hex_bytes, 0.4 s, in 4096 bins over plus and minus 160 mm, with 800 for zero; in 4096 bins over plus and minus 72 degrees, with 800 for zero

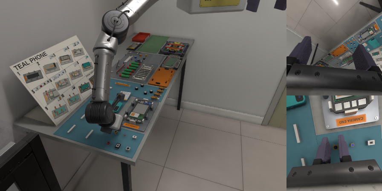R -113 570 620, 20 82 54, 94 0 -35, 20. L 384 122 674, 0 100 0, -97 0 -24, 94. Base. Camera 1413, 0 56 83, 100 0 0

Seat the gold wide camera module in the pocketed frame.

7F47FF80F800800800C90800800800800800800000800800800
